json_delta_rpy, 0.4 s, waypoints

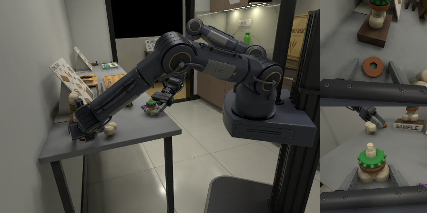R 511 122 839, 31 86 -41, 94 -33 0, 69. L 677 411 836, 63 -48 -61, -61 -79 0, 69. Base. Camera 138 950 1206, 34 -87 -36, -94 -35 -5

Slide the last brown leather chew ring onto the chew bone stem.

{"right": {"position": {"x": -0.1, "y": -0.2, "z": 0.3}, "rotation": {"roll": 0.1, "pitch": 0.0, "yaw": 0.0}, "grip": 0.54}, "left": {"position": {"x": -0.1, "y": 0.5, "z": 0.6}, "rotation": {"roll": -0.2, "pitch": 0.1, "yaw": 0.0}, "grip": 0.35}, "base": {"forward": 0.1, "left": 0.0, "turn_left": 0.0}}
